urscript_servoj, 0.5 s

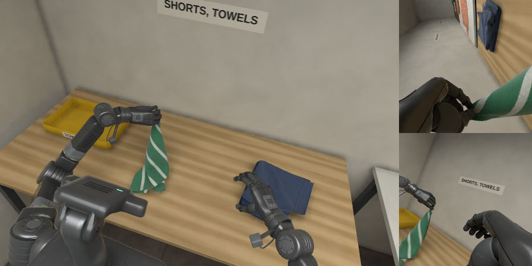R joints 88 101 -65 131 134 -26 -13, 387 -248 332, 37 61 -70, 68 33 65, 70, tips 15 4 125, 21 89 125, 4 89 125, -13 89 122, -27 90 109. L joints 65 37 -27 97 70 -61 -71, 639 179 292, 87 -4 -49, -2 99 -12, 0, tips 21 -46 122, 23 -59 127, 4 -48 122, -13 -50 122, -28 -51 109. Torso joints 234. Base. Camera -97 -243 1010, 70 21 -69, 35 -93 8
servoj([1.5423, 1.7713, -1.1288, 2.2872, 2.3361, -0.4483, -0.2246]) # right
rq_move(70) # right
set_thumb([0.015, 0.004, 0.125]) # right
set_index([0.021, 0.089, 0.125]) # right
set_middle([0.004, 0.089, 0.125]) # right
set_ring([-0.013, 0.089, 0.122]) # right
set_little([-0.027, 0.090, 0.109]) # right
servoj([1.1359, 0.6431, -0.4706, 1.6880, 1.2249, -1.0649, -1.2391]) # left
rq_move(255) # left
set_thumb([0.021, -0.046, 0.122]) # left
set_index([0.023, -0.059, 0.127]) # left
set_middle([0.004, -0.048, 0.122]) # left
set_ring([-0.013, -0.050, 0.122]) # left
set_little([-0.028, -0.051, 0.109]) # left
set_torso([0.234])
set_base([0.000, 0.000, 0.0000])

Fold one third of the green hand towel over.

rq_move(71) # right
set_ring([-0.013, 0.090, 0.122]) # right
set_little([-0.027, 0.091, 0.109]) # right
servoj([1.0828, 0.5776, -0.4992, 1.4642, 1.2204, -0.9254, -1.4308]) # left
set_thumb([0.021, -0.077, 0.103]) # left
set_index([0.019, -0.033, 0.114]) # left
set_middle([0.005, -0.046, 0.120]) # left
set_little([-0.027, -0.051, 0.109]) # left
set_base([0.000, 0.000, 0.0002])
